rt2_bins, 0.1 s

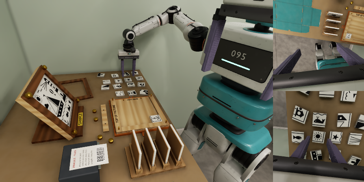R 234 -592 906, 0 0 -100, 94 -33 0, 59. L 358 105 1237, 0 0 -100, 0 -100 0, 128. Base. Camera 708 259 1391, -46 -71 -53, -85 52 5

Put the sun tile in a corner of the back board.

0 129 129 122 128 128 128 137 128 128 128 128 128 128 0 128 128 128
